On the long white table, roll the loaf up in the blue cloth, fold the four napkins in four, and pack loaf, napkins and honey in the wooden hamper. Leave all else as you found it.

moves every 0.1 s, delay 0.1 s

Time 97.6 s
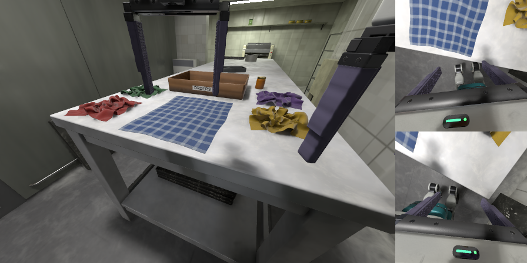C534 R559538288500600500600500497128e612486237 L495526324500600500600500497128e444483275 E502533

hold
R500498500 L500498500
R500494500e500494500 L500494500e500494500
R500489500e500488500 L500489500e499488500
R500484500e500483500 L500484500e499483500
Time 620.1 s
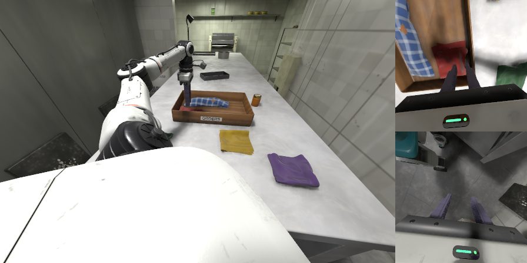C539 R585586187500600500595500532061e568532115 L488589427501600503489503401026e454537360 E572538

hold
hold
L496499491501493500503
L493498481501485500506
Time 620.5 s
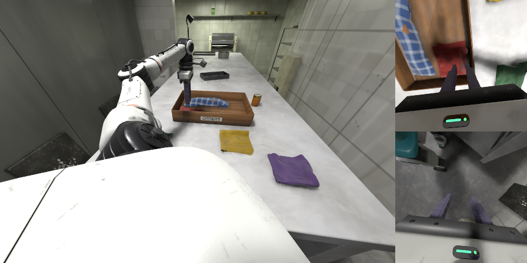C539 R585586187500600500595500532061e568532115 L489588427501600503489503401026e454537360 E572538

L490498476500483499500
L491499476500483498505
L491499477500483499500
L491499477500483499503
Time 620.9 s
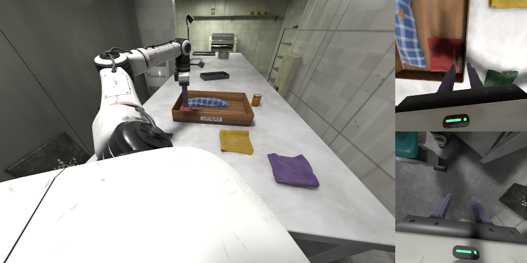C539 R585586187500600500595500532061e568532115 L485587418500600505513505401035e442528353 E572538

L491499477500483499500
L491499477500483499503
L491500477499483499500
L490501478499483499500e484495485
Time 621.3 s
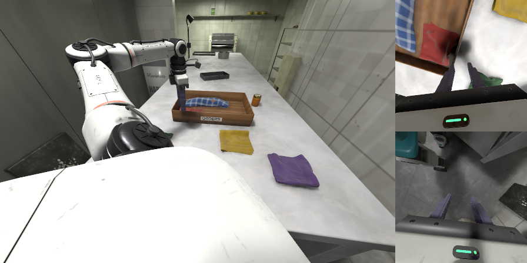C539 R585586187500600500595500532061e568532115 L481587408500600506538505408041e434522346 E572538

L490502480499483499500
L490504481499483499503
L490505482498483500500
L491505482498483500500
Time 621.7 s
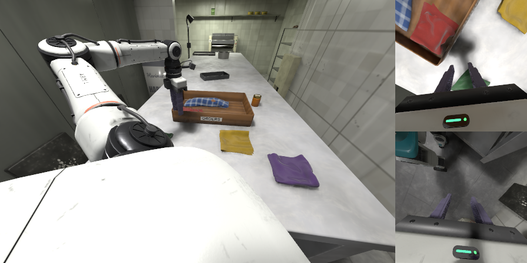C539 R585586187500600500595500532061e568532115 L477588398500600505561504421044e427520339 E572538

L491506482498484499500
L490505482499484499504
L490505482499483500500
L490505481499483500500
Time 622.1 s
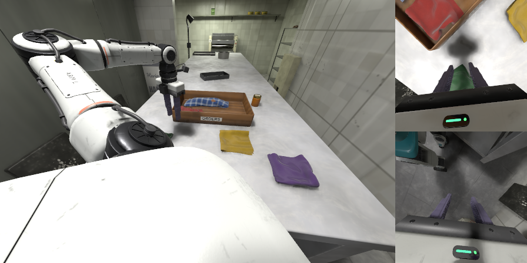C539 R585586187500600500595500532061e568532115 L473590391500600503579502439048e423517333 E572538

L490505482499483499500
L490506482499483499503
L490510482498483499500
L489515482498484500500
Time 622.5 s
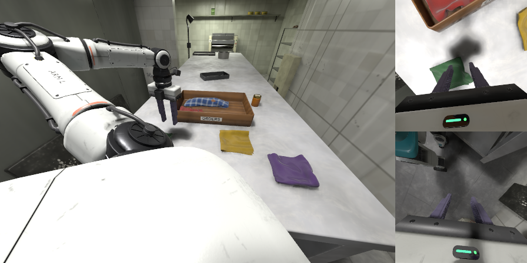C539 R585586187500600500595500532061e568532115 L469593382500600502592501462051e419515326 E572538

L488517483499484500500
L489515485499484500500
L494509490499490500500
hold
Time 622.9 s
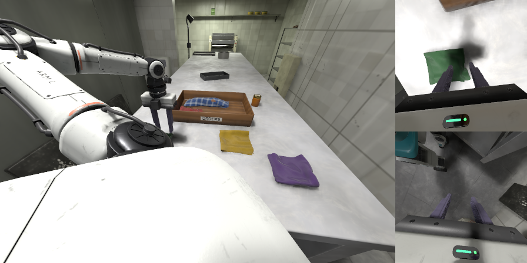C539 R585586187500600500595500532061e568532115 L464600375500600500599500486051e416513320 E572538

hold
hold
L499506500500500500503
L499513499
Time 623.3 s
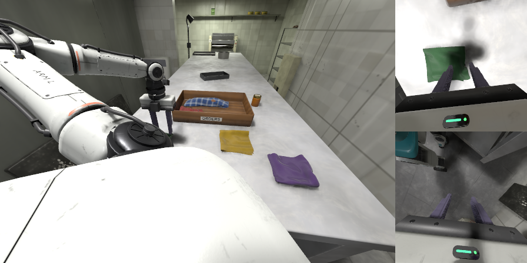C539 R585586187500600500595500532061e568532115 L463600374500600500599500489051e416513319 E572538

L499516498
L499516498500501500500
L500516498
L500515498
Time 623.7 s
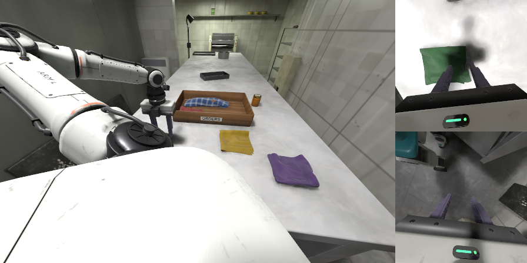C539 R585586187500600500595500532061e568532115 L463607373500600500599500489054e416514320 E572538

L500515499
L500514500
L500509500
hold
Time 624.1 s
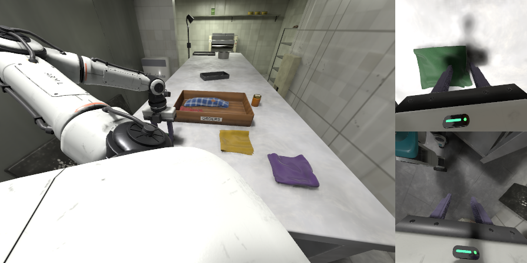C539 R585586187500600500595500532061e568532115 L463613373500600500599500488054e417516322 E572538

hold
hold
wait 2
L500502500
L500503500
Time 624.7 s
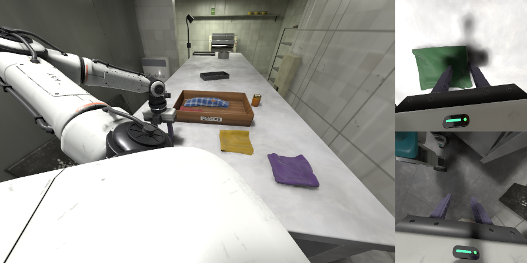C539 R585586187500600500595500532061e568532115 L463614373500600500599500488054e417516322 E572538

L500503500
L500502500
L500503500
L500504500
hold
L500504500
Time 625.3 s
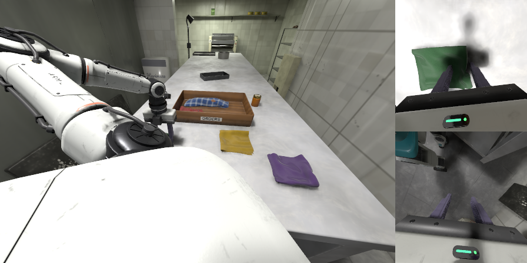C539 R585586187500600500595500532061e568532115 L463615373499600500599501489054e417516323 E572538

L500505500
L500505500500500499494
L499505500
L497505501499500499489
L496505501
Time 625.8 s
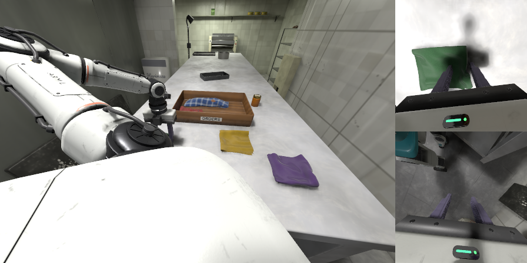C539 R585586187500600500595500532061e568532115 L463615373499600500599501489054e417516323 E572538

L497505500500500499490
L498505500500500499500
L498505500499500499497
L497505500
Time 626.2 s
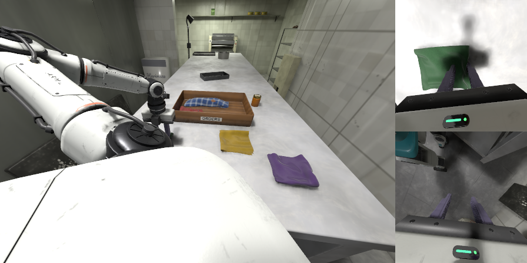C539 R585586187500600500595500532061e568532115 L461615373499600500599501489033e416516322 E572538

L497506500500500499494
L496506500
L497505500499500499493
L496505500
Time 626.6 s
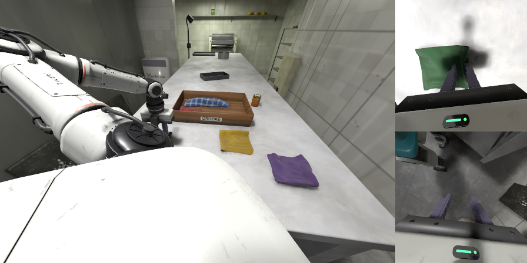C539 R585586187500600500595500532061e568532115 L460615374499600501599501489021e416516322 E572538

L496506500500500500494
L495506500500500500500
L496505500
hold
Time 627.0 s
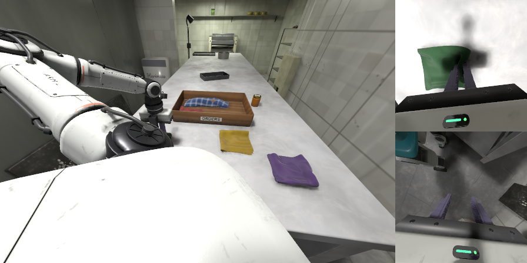C539 R585586187500600500595500532061e568532115 L459615374500600501599500489014e415516321 E572538

hold
L497505500499500500497
hold
L497504500500500500497
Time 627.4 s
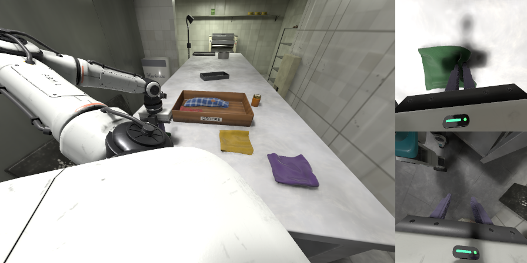C539 R585586187500600500595500532061e568532115 L458615374500600500599500489012e415516321 E572538

L496504500
L495504500500500501497
L495503500
L495503500
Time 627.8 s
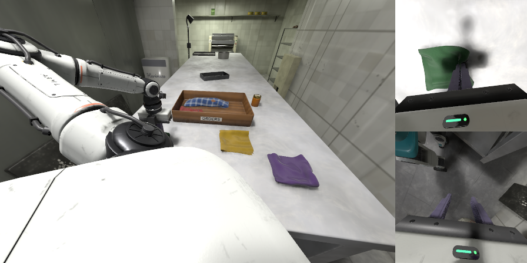C539 R585586187500600500595500532061e568532115 L458615374500600501599500488003e415516320 E572538

L496504500499500500500
hold
L498503500
hold
hold
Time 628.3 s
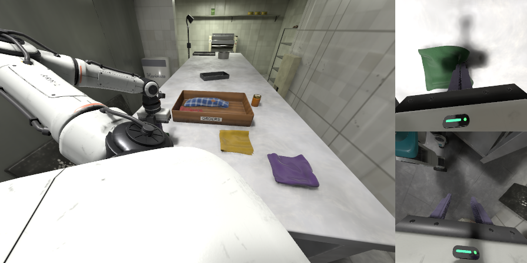C539 R585586187500600500595500532061e568532115 L457615374500600500599500488003e415516320 E572538

L499491500
L499481499
L500476499
L501475499
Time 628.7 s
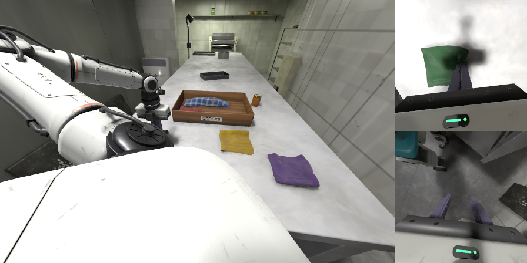C539 R585586187500600500595500532061e568532115 L457609373500600500599500488003e415515318 E572538

L502474501500501500500
L502474502501503500500
L503475503501504500500e497502496
L504475503501504500500e495508498
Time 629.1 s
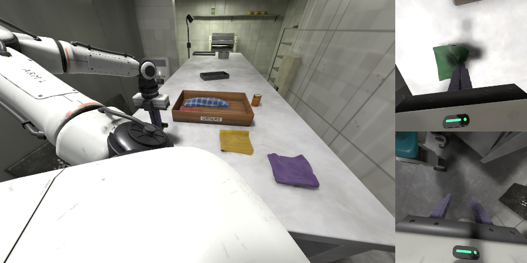C539 R585586187500600500595500532061e568532115 L457598374500600501599500485003e415511315 E572538

L504475504501505500500e497507500
L503475504501505500500e497508501
L503475503501505500500e497511503
L504476504501505500500e497513506
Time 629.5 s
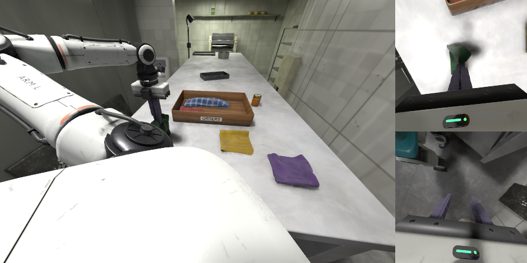C539 R585586187500600500595500532061e568532115 L459586375500600503598501478003e413515314 E572538

L506480508502507501500e499513510
L507483511504510501500e502508511
L508484513504512501500
L508484513504512501500
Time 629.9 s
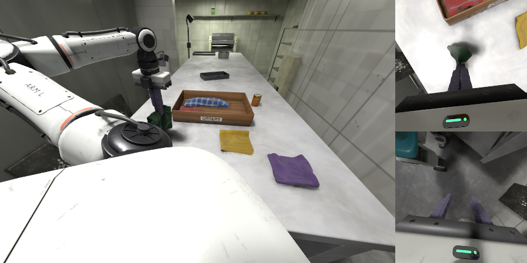C539 R585586187500600500595500532061e568532115 L462578379500600507594503466003e413520317 E572538

L508485513505512501500
L508484514505512501500
L508484514505512502500
L509484513505512502500
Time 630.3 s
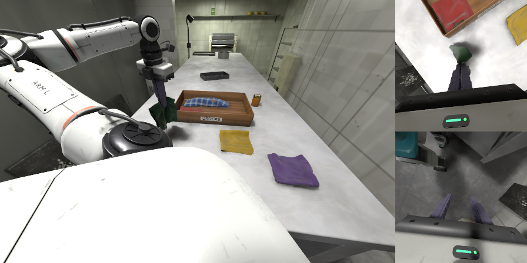C539 R585586187500600500595500532061e568532115 L465570385500599514586507450003e415519321 E572538

L509484513505512501500
L508484513505512501500
L508484514505512501500
L508486512504511501500
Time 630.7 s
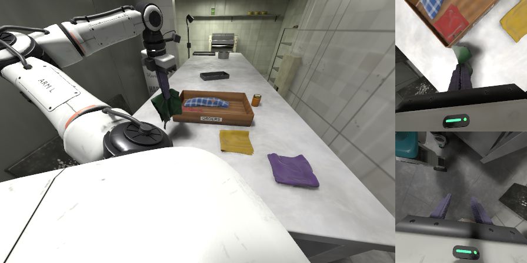C539 R585586187500600500595500532061e568532115 L469563391501598521575513435003e417518325 E572538

L505491507503507500500
hold
hold
hold
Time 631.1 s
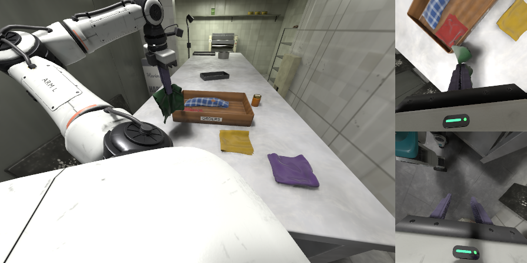C539 R585586187500600500595500532061e568532115 L470560394503597524569516430003e418518327 E572538

hold
hold
hold
hold
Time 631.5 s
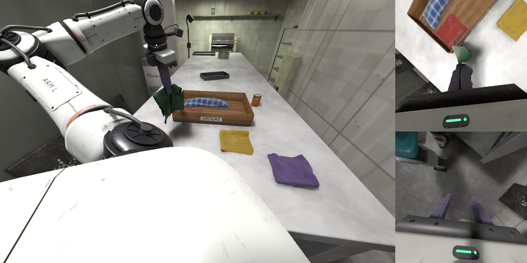C539 R585586187500600500595500532061e568532115 L470560394503597524569516430003e418518327 E572538

hold
hold
hold
hold
